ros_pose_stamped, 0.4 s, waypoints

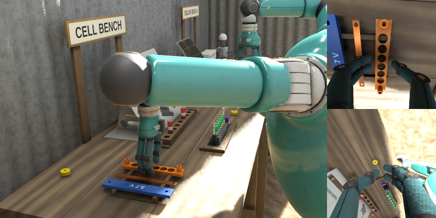R 380 -343 1043, 0 0 -100, -99 11 0, 8, tips 0 -13 146, 12 12 147, -12 12 147. L 399 260 887, 0 0 -100, 27 -96 0, 44, tips 0 31 146, 12 -30 146, -12 -30 146. Base. Camera -141 905 1322, 58 -76 -31, -80 -59 -4
right_pose: {position: {x: 0.3796, y: -0.3427, z: 1.0432}, orientation: {x: 0.668, y: -0.744, z: 0.000, w: 0.001}}
right_gripper: {position: 0.0077}
right_thumb: {thumb_x: 0.0000, thumb_y: -0.0129, thumb_z: 0.1456}
right_index: {index_x: 0.0115, index_y: 0.0121, index_z: 0.1471}
right_middle: {middle_x: -0.0115, middle_y: 0.0118, middle_z: 0.1465}
left_pose: {position: {x: 0.3991, y: 0.2604, z: 0.8866}, orientation: {x: 0.990, y: 0.139, z: 0.001, w: 0.001}}
left_gripper: {position: 0.0437}
left_thumb: {thumb_x: 0.0000, thumb_y: 0.0309, thumb_z: 0.1455}
left_index: {index_x: 0.0115, index_y: -0.0298, index_z: 0.1464}
left_middle: {middle_x: -0.0115, middle_y: -0.0298, middle_z: 0.1464}
base: {forward: 0.0000, left: 0.0000, turn_left: 0.000}

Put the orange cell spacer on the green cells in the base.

right_pose: {position: {x: 0.3797, y: -0.3426, z: 1.0431}, orientation: {x: 0.668, y: -0.744, z: 0.000, w: 0.001}}
right_gripper: {position: 0.0079}
right_thumb: {thumb_x: 0.0000, thumb_y: -0.0136, thumb_z: 0.1455}
right_index: {index_x: 0.0115, index_y: 0.0119, index_z: 0.1470}
right_middle: {middle_x: -0.0115, middle_y: 0.0113, middle_z: 0.1466}
left_pose: {position: {x: 0.3987, y: 0.2594, z: 0.8766}, orientation: {x: 0.990, y: 0.139, z: 0.001, w: 0.001}}
left_gripper: {position: 0.0420}
left_thumb: {thumb_x: 0.0000, thumb_y: 0.0285, thumb_z: 0.1455}
left_index: {index_x: 0.0115, index_y: -0.0274, index_z: 0.1464}
left_middle: {middle_x: -0.0115, middle_y: -0.0274, middle_z: 0.1464}
base: {forward: -0.0001, left: -0.0001, turn_left: 0.000}
